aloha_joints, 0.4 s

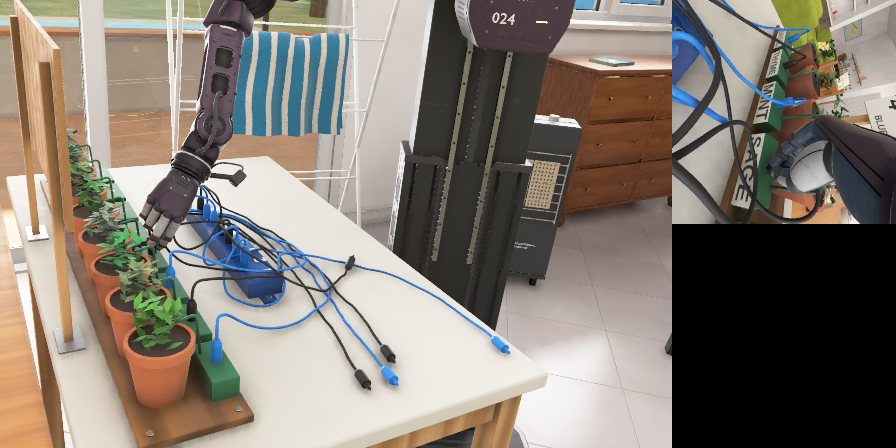R joints -37 73 -18 84 -35 -20 91, 273 -552 67, 2 -46 -89, 100 4 0, 0, tips 13 34 103, 19 42 104, 5 52 106, -8 35 50, -18 34 46. Torso joints 816. Base. Camera 1209 -298 536, -92 3 -40, -1 100 9
[-0.638, 1.270, -0.314, 1.458, -0.609, -0.352, 1.584, 0.01, 0.013, 0.034, 0.103, 0.019, 0.042, 0.104, 0.005, 0.052, 0.106, -0.008, 0.035, 0.050, -0.018, 0.034, 0.046, 0.816, 0.000, 0.000, 0.000]

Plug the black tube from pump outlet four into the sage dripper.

[-0.644, 1.270, -0.308, 1.454, -0.612, -0.348, 1.589, 0.00, 0.013, 0.034, 0.103, 0.020, 0.042, 0.104, 0.005, 0.052, 0.106, -0.008, 0.035, 0.049, -0.018, 0.034, 0.045, 0.816, 0.000, 0.000, 0.000]
